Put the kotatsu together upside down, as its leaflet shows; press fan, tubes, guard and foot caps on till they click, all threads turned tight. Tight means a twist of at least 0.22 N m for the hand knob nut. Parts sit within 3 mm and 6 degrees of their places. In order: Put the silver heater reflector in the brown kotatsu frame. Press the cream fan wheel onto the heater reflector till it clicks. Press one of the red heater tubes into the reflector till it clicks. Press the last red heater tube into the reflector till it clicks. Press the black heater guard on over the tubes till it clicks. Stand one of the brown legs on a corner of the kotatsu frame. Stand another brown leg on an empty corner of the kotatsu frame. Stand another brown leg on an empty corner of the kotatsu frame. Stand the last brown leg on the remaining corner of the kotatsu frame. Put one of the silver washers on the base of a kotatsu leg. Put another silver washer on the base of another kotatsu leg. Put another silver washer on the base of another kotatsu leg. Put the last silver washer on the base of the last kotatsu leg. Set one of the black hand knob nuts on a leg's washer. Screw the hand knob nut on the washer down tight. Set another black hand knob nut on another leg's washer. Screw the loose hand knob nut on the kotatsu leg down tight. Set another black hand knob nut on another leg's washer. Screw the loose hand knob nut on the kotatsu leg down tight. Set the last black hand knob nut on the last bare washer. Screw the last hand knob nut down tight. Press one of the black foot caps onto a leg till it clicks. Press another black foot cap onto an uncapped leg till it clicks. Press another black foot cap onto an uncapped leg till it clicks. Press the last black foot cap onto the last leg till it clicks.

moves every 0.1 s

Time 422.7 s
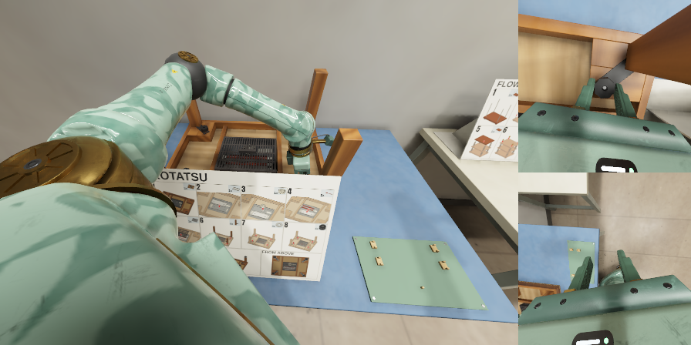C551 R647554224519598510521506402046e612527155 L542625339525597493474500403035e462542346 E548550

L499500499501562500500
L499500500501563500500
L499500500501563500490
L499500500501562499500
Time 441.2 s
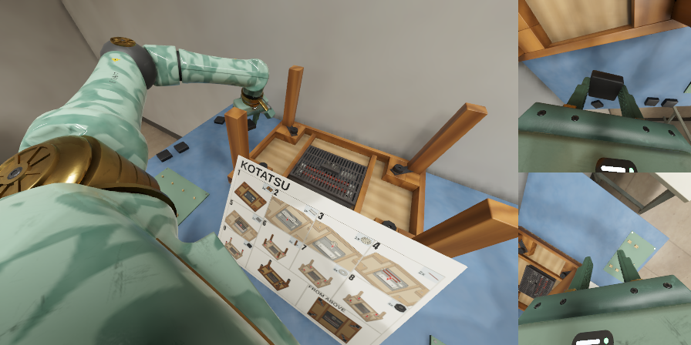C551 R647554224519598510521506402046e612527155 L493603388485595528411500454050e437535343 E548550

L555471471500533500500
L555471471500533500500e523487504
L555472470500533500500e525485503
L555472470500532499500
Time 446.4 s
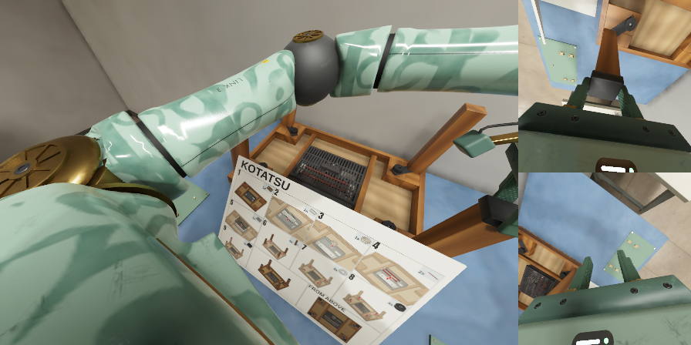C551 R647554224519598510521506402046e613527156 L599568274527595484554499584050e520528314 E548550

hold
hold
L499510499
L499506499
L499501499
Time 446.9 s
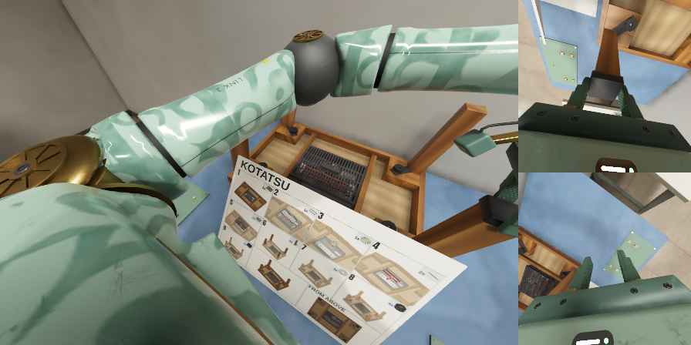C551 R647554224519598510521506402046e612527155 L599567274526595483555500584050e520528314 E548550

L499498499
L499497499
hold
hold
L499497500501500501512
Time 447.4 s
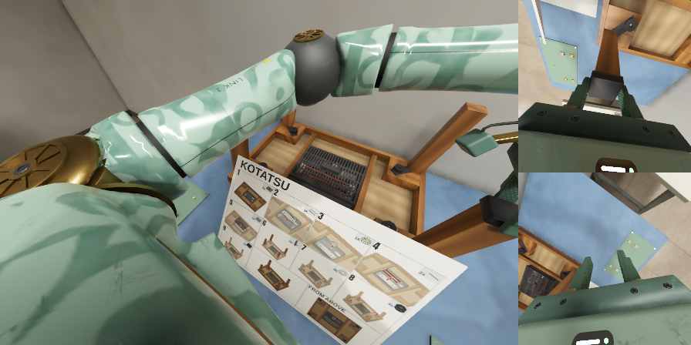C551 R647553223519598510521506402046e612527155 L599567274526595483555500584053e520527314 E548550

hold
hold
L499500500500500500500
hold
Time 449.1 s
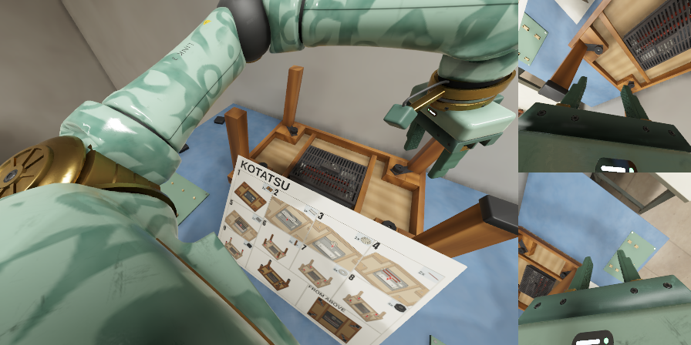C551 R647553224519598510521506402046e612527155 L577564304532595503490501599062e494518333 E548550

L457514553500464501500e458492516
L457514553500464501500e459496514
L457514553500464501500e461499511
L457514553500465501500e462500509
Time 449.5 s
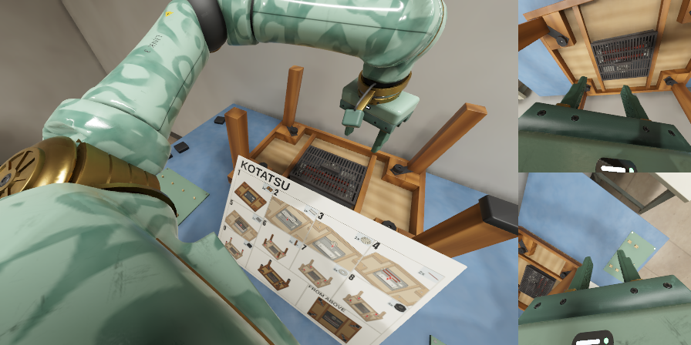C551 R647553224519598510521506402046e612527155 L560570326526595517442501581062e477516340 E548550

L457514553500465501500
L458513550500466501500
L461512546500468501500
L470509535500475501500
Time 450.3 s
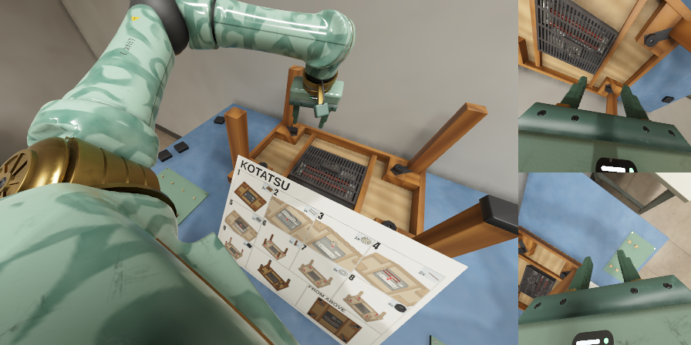C551 R647553224519598510521506402046e612527155 L538577352510595529405500531062e460518343 E548550

L500499500
hold
hold
B499505499
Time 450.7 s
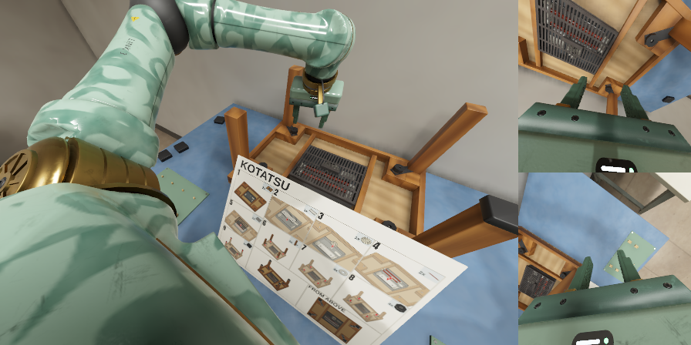C551 R647553224519598510521506402046e612527155 L538577352510595529405500532062e460518343 E548550

B496513497
B493522495
B490530493
B488538490
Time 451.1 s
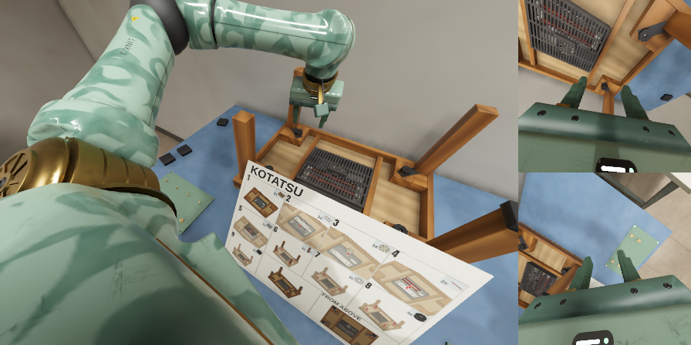C551 R647553224519598510521506402046e612527155 L538577352510595529405500532062e460518343 E548550

B487544488
B485550487
B484554486
B483556485
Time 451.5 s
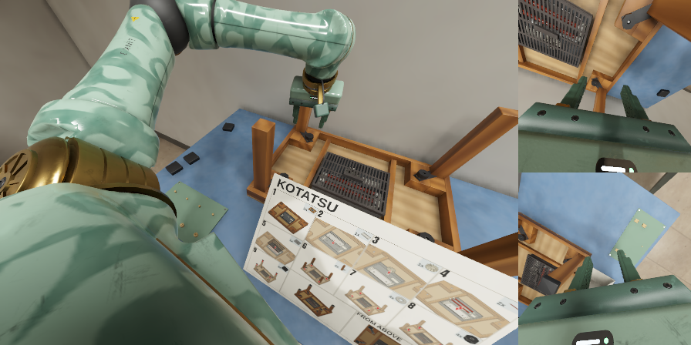C551 R647553224519598510521506402046e615527155 L538577352510595529405500532062e462518341 E548550

B483556485
B484554486
B485551487
B486546488
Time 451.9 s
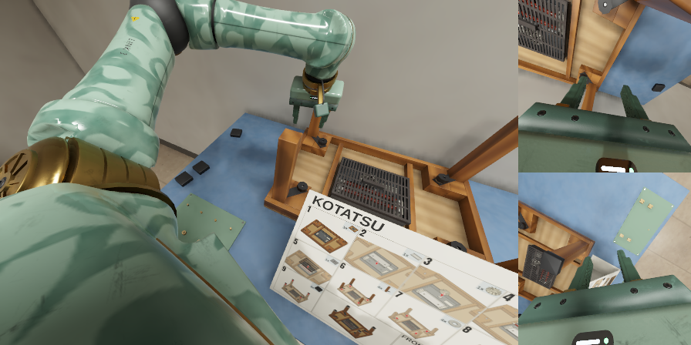C551 R647553223519598510521506402046e615527154 L538577352510595529405500532062e462518341 E548550

B487540490
B490533492
B493524494
B496514496
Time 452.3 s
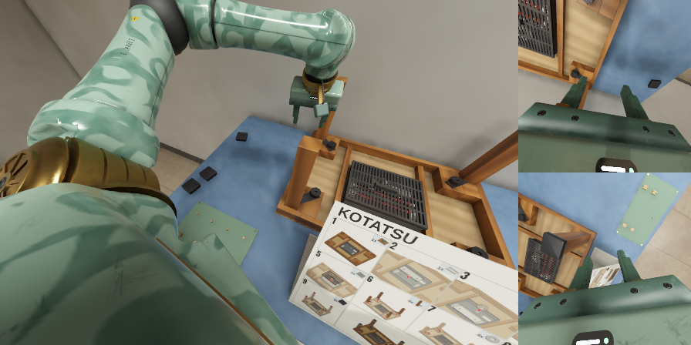C551 R647553223519598510521505402046e613527155 L538577352510595529405501532062e461518342 E548550

hold
hold
hold
hold
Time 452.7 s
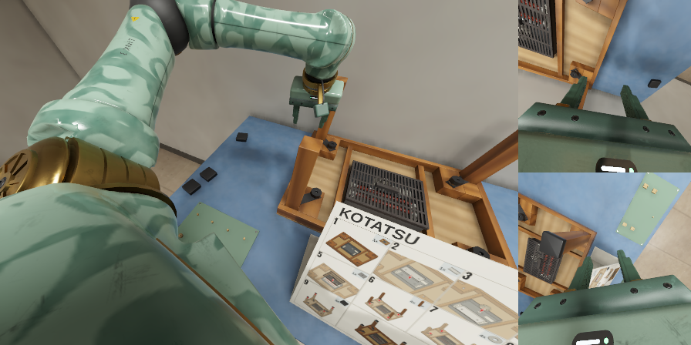C551 R647553224519598510521506402046e612527155 L538577352510595529405500532062e460518343 E548550

L494504506
L487509513500499500500
L476517526500498500500
L466524537500497500500
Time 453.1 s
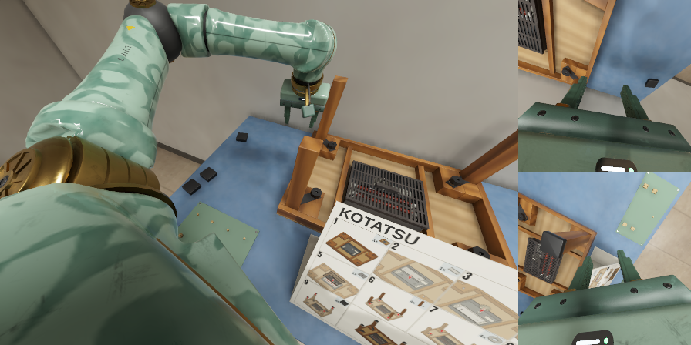C551 R647553224519598510521506402046e612527155 L531582360509595529405500530062e455522344 E548550

L459529544500496500500
L458530545501496500503
L457530546501496500500
L457530546501497500500e474516496
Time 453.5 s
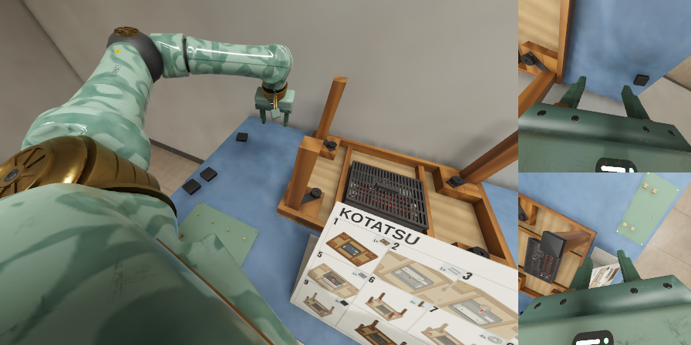C551 R647553224519598510521506402046e612527155 L514595379508595529403500525065e442532344 E548550

L457530546500497500500e480513496
L458530546501496500500e484512496
L457530546501496500500
L457530546501496500500
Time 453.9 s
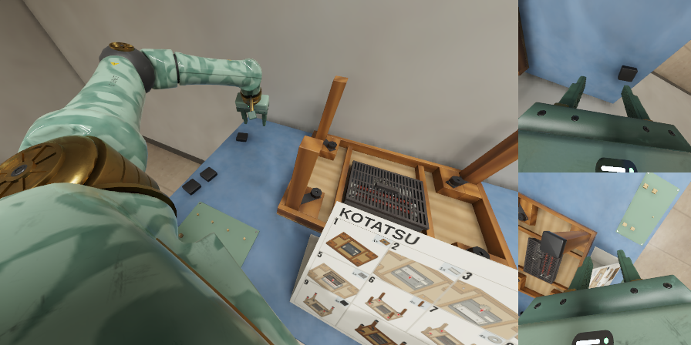C551 R647553224519598510521506402046e612527155 L496608398506595530402500520065e435537342 E548550

L460529544501497500500
L463529541501497500500
L473530530501498499500
L484533519501498499500
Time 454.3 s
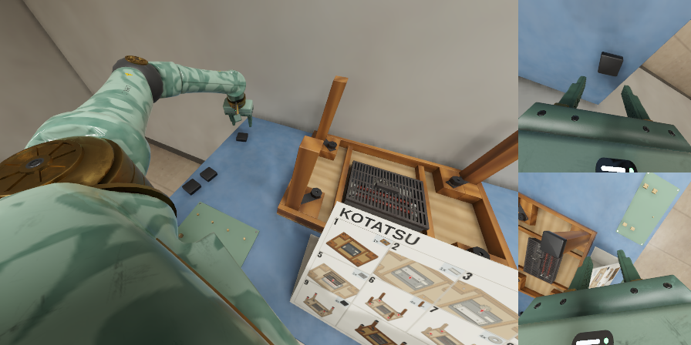C551 R647553224519598510521506402046e612527155 L482621413505595530401500516065e437543343 E548550

L493531509
L499524503
L501513500
hold
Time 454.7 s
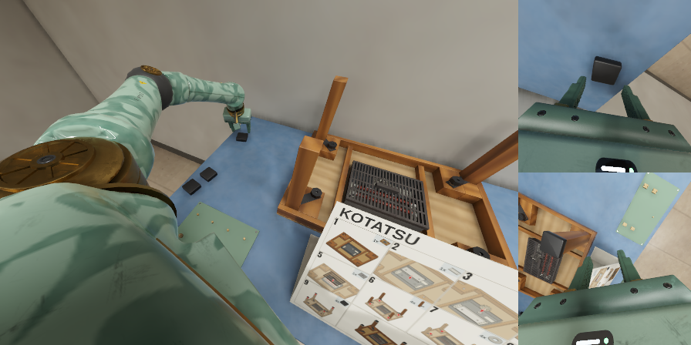C551 R647553224519598510521506402046e612527155 L481629415505595531401500515065e441548343 E548550

hold
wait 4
L501500500
hold
hold
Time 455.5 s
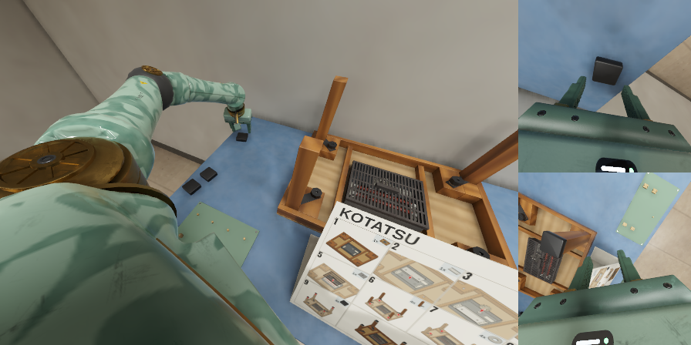C551 R647553224519598510521506402046e612527155 L482629415505595531401500515065e441548344 E548550

hold
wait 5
L499506499e503499501
L499513498
L500517498500501500500
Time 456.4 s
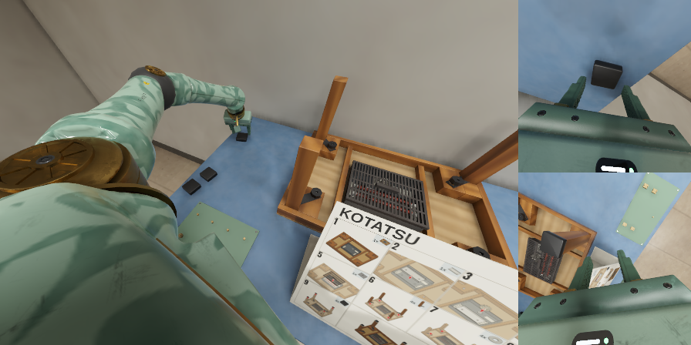C551 R647553223519598510521506402046e612527155 L481633414505595531401500515065e442548344 E548550

L500517498
L500514499
L499510500
L500505500
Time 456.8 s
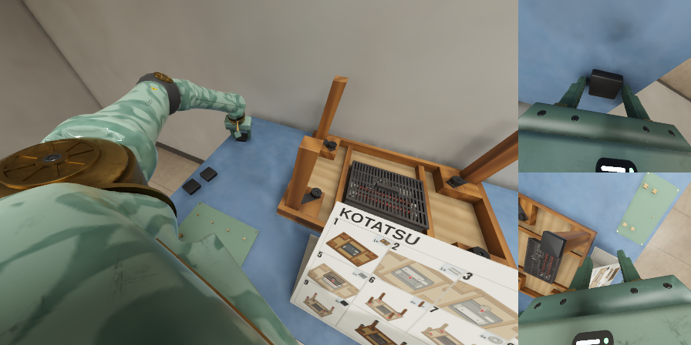C551 R647553223519598510521506402046e612527155 L481638414505595531401500516065e444551344 E548550

hold
hold
L499499499500500501460
L499500499500500500460
L500500500500500500460
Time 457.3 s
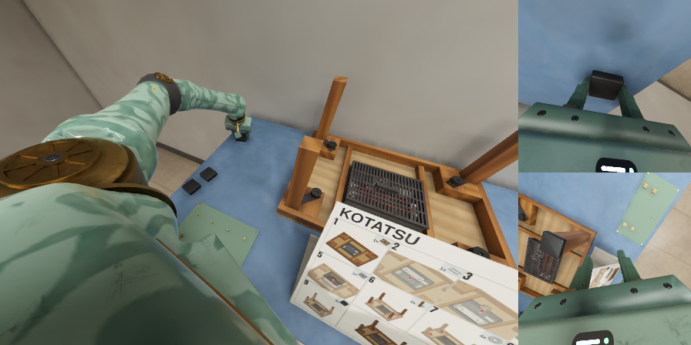C551 R647553223519598510521506402046e612527155 L481639414505595531401500516050e444551344 E548550

L500500500500500500490
L500500500500500500490
L500499499500500500490
hold
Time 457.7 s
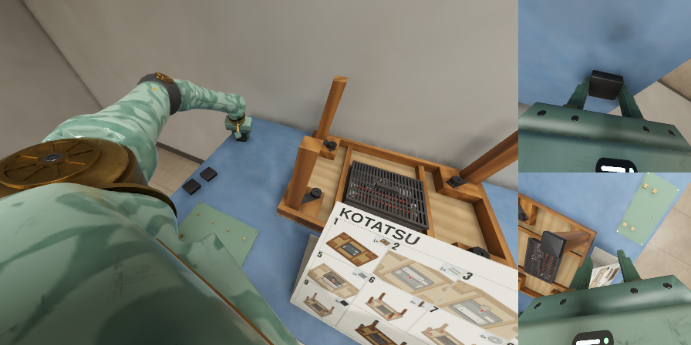C551 R647553223519598510521506402046e612527155 L481639414505595531401500516050e445551344 E548550

hold
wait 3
L500493500
L500483500
L499468500
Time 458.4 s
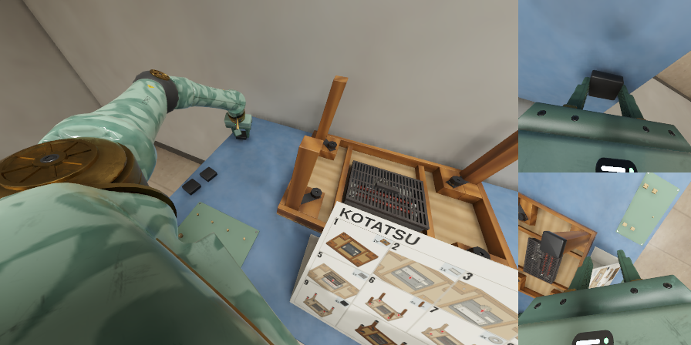C551 R647553223519598510521506402046e612527155 L482634414505595531401500516050e443550344 E548550

L499456499
L497445497
L495438495499499500500e478477494
L491436491499498500500e476477492
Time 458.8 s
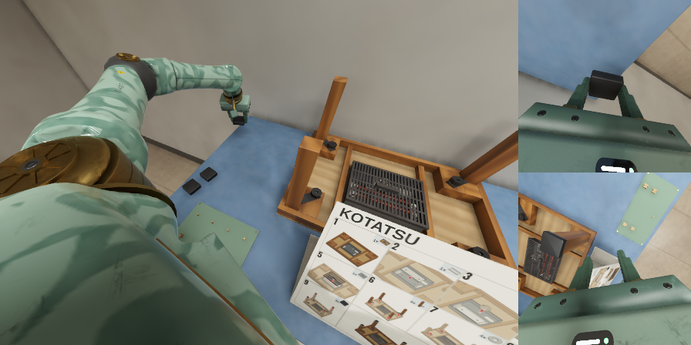C551 R647553224519598510521506402046e612527155 L481615413505595531401500516050e434542342 E548550

L488435487499497500500
L485434484499497500500
L484432483499497500500
L484432483499497501500
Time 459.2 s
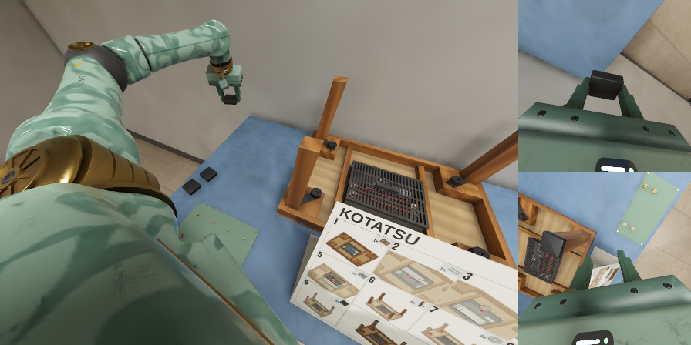C551 R647553224519598510521506402046e612527155 L475584407504595531401501511050e424536338 E548550

L485431483499497501500
L485432484499497501500
L486438485
L489452488500498501500
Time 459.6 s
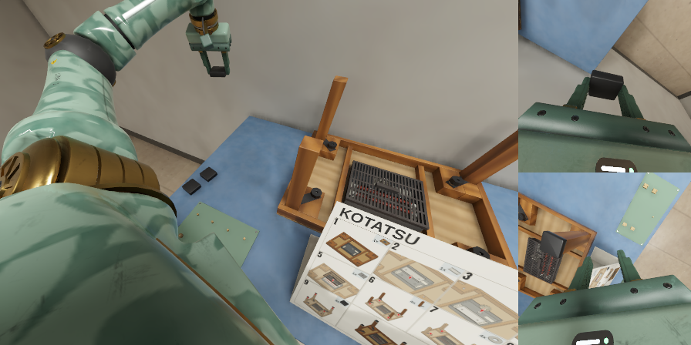C551 R647553224519598510521506402046e612527155 L469558401503595531400500508050e420532336 E548550

L493469492
L497485496
L499494499
hold
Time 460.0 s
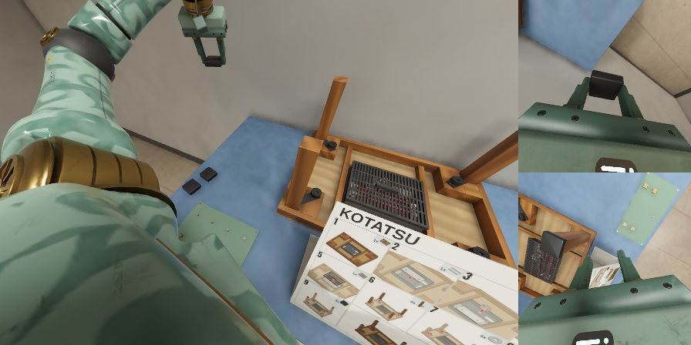C551 R647553224519598510521506402046e612527155 L468552399502595531400499507050e421530335 E548550

hold
B500500499
B501499491
B502496477
B504493461
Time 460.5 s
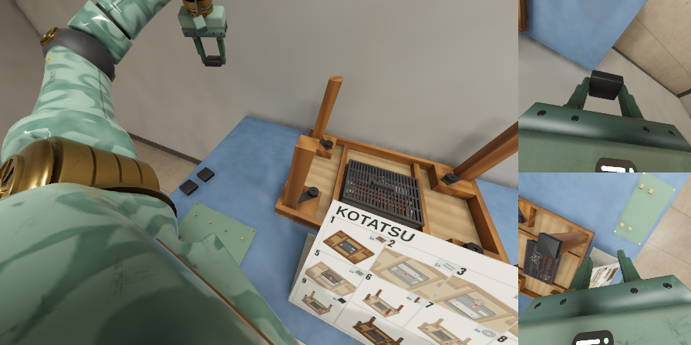C551 R647553223519598509521505402046e613527155 L468552399502595531400500507050e421530335 E548550

B505490447
B506488436
B506486429
B506486428
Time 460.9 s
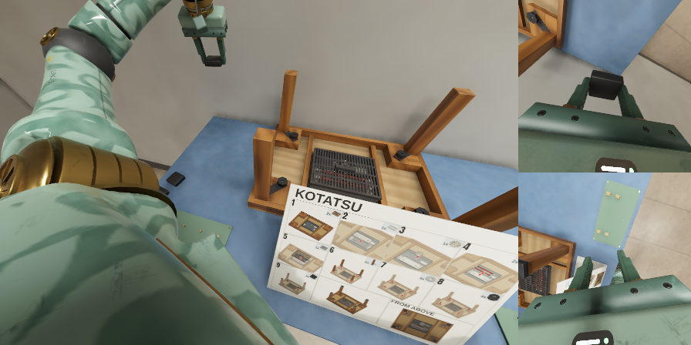C551 R647553223519598510521505402046e612527155 L468552399502595531400500507050e421530335 E548550

B506487431
B506489438
B505490448
B504493463
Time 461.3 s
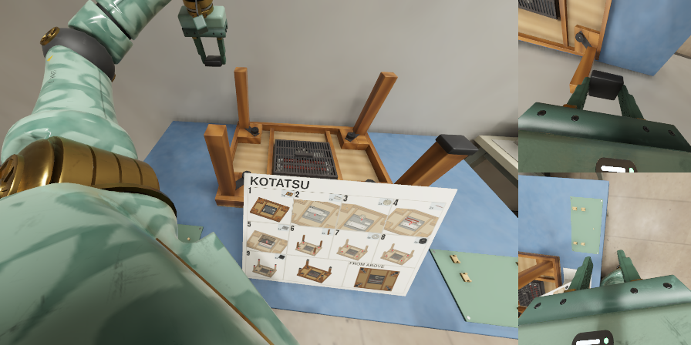C551 R647553224519598510521506402046e612527153 L468552399501595531400499507050e423530336 E548550

L498500499500500499500 B502496480
hold
hold
hold
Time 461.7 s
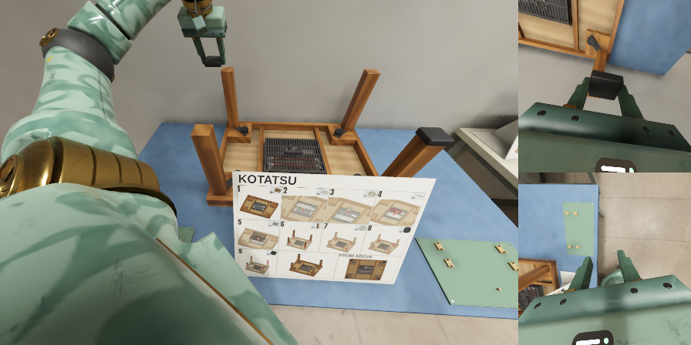C551 R647553224519598510521506402046e613527155 L467552399502595531400500507050e421531335 E548550

L501499500
hold
hold
L500500501
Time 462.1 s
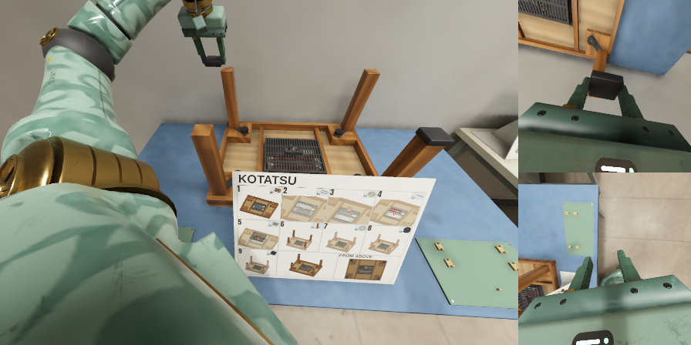C551 R647553223519598510521506402046e612527155 L467552399502595531400500507050e421530335 E548550

L504503511
L507507523
L509511539501499500500
L509512548501498500500
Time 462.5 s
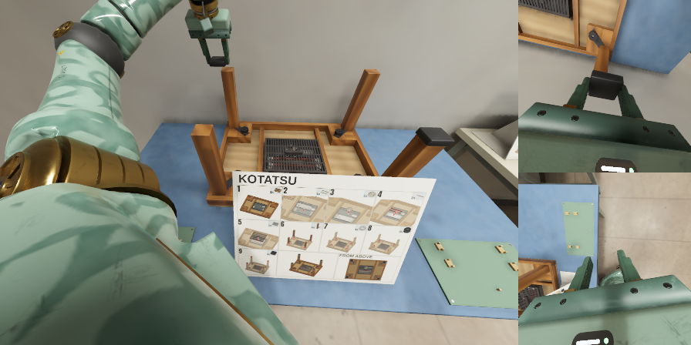C551 R647553224519598510521506402046e612527155 L470555408502595530400500507050e428528339 E548550

L507514539
L504514523
L500509509
hold
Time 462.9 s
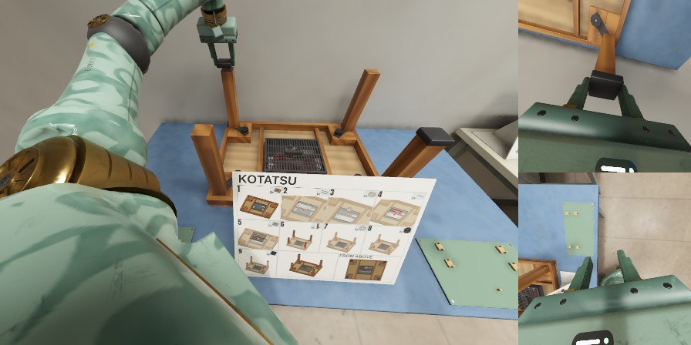C551 R647553223519598510521506402046e612527155 L472560420501595531400500505050e437527342 E548550

L499500500
hold
hold
hold
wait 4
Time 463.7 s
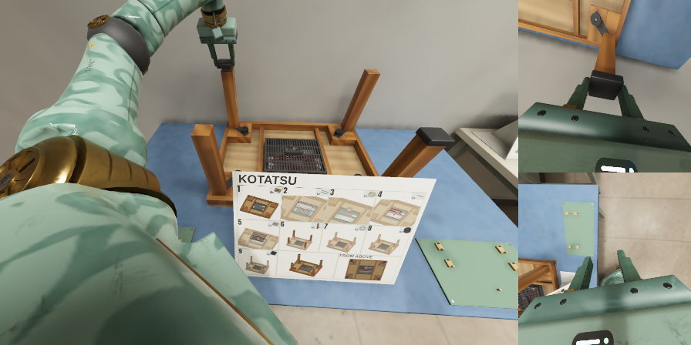C551 R647553224519598510521506402046e612527155 L472560420502595531400500505050e437528342 E548550

L501501503
L501502506
L502504509
L502505510500499500500
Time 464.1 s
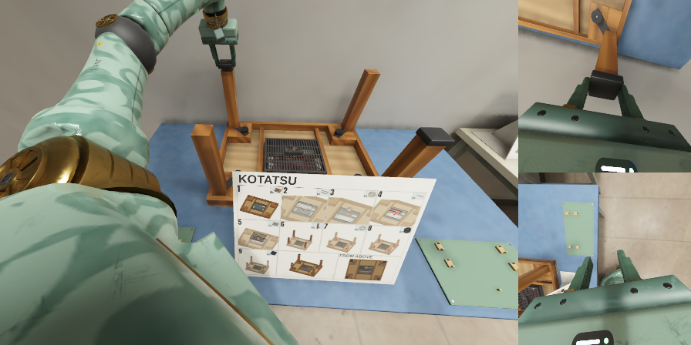C551 R647553224519598510521506402046e612527155 L473561422502595531400500505050e440527343 E548550

L501507507
L501508503
L499508501
L499507500
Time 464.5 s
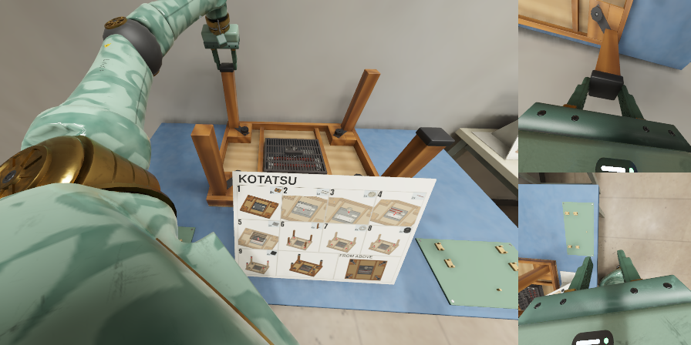C551 R647553224519598510521506402046e612527155 L473565424501595531400500504050e443528343 E548550

hold
hold
L500499499
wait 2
L500503500
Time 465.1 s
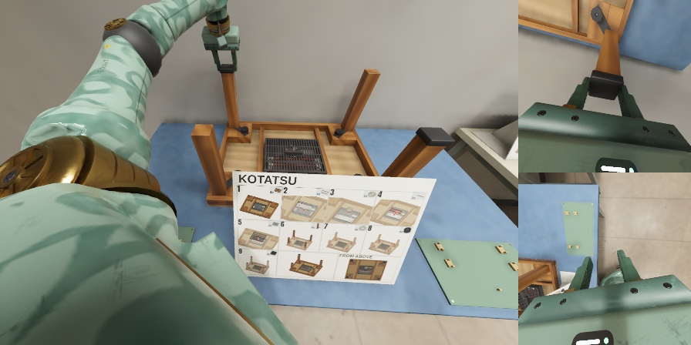C551 R647553224519598510521506402046e612527155 L473566424501595531400500504050e442529343 E548550

L500507499
L500510499
L499511500
L499512500
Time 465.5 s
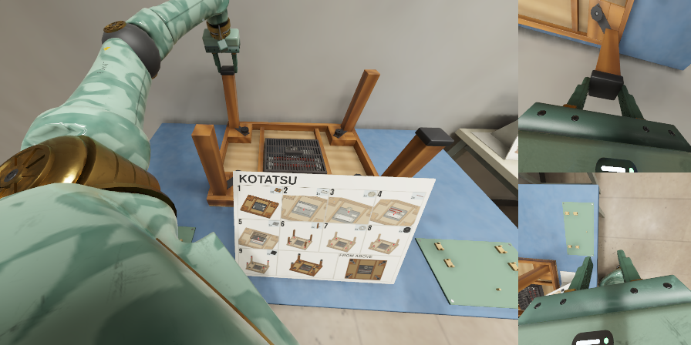C551 R647553224519598510521506402046e612527156 L473567425501595532400500504050e441530344 E548550

hold
hold
L500508500
L500504500
L500500499
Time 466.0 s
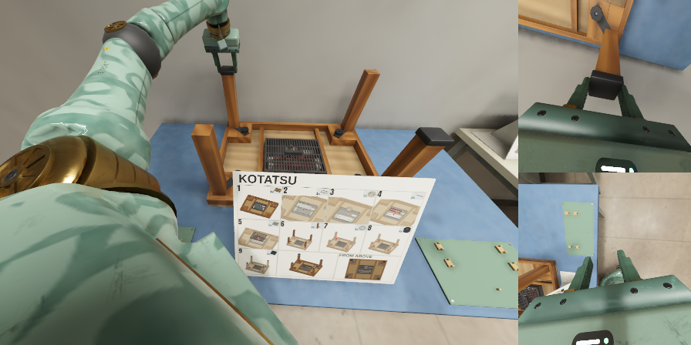C551 R647553224519598510521506402046e612527156 L473567424501595531400500504050e442530344 E548550

L500497499
L500496499
hold
hold
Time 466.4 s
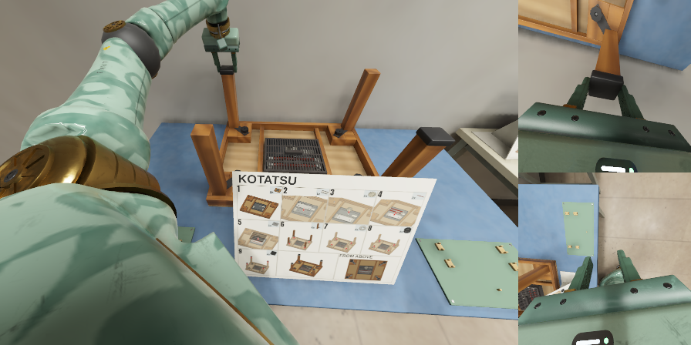C551 R647553223519598510521506402046e612526155 L473567424501595531400500504050e441530343 E548550

L500496499499500500512
hold
hold
hold
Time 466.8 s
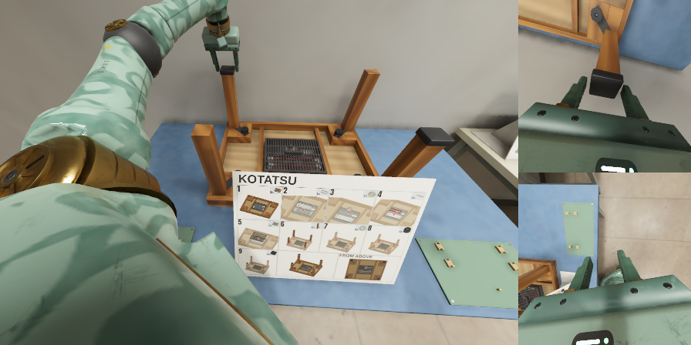C551 R647553224519598510521506402046e612527155 L473566424501595531400500504062e442529343 E548550

hold
hold
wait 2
L500493500
L500484500501500500500
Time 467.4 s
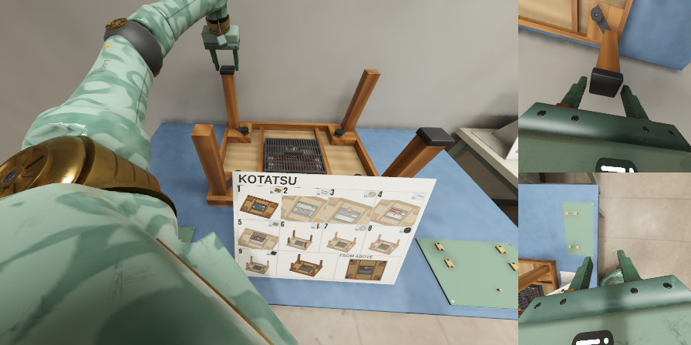C551 R647553223519598510521506402046e612527155 L473565424501595530400500504062e443529343 E548550

L500474500
L499470499e508485499
L499479499e507488500
Le502495500
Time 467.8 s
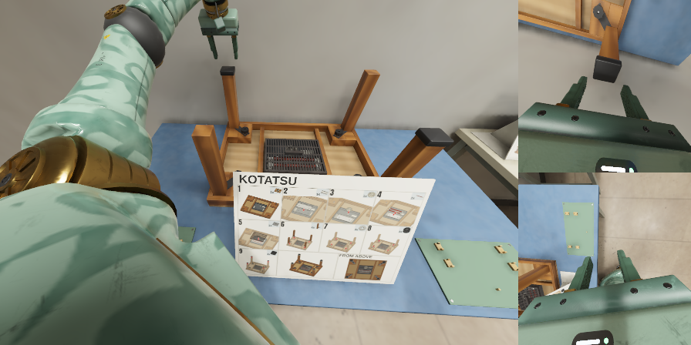C551 R647554224519598510521506402046e612527156 L473556424501595531400500504062e446525343 E548550

hold
hold
hold
B500499505
L500499500 B500497515
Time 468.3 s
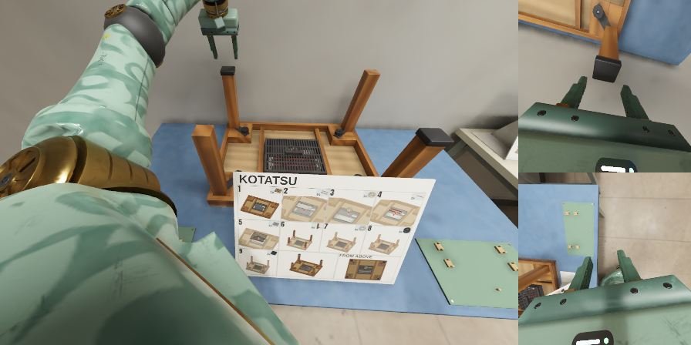C551 R647554224519598510521506402046e612527155 L473556424501595531400500504062e446524343 E548550

B499495527
B499493538
B498490549
B498488558
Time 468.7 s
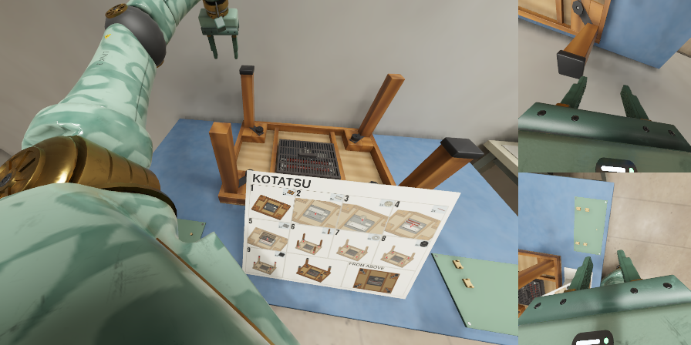C551 R647554224519598510521506402046e612527155 L473556424501595531400499504062e446524343 E548550

B498487565
B499486572
B499485578
B498485580
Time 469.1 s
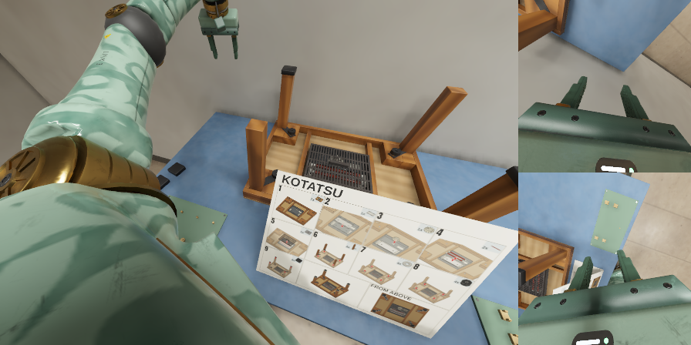C551 R647554224519598510521506402046e612527155 L473556424501595531400500504062e446524343 E548550

B498484582
B498484583
B498484583
B498485577
